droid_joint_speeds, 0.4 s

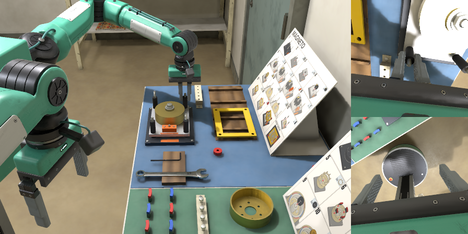R joints 109 40 -81 125 -66 99 -92, 403 -130 284, 0 0 -100, 0 -100 0, 110. L joints 58 98 -69 112 90 -78 -58, 402 578 64, 1 0 -100, -95 -31 0, 17. Torso joints 579. Base. Camera 730 -471 731, -27 78 -57, 95 31 -2

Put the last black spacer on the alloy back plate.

[0.00, 0.00, 0.00, 0.00, 0.00, 0.00, 0.00, 0.00, 0.00, 0.00, 0.00, -0.01, 0.00, 0.00, 0.00, 0.73, 0.000, 0.000, 0.000, 0.000]
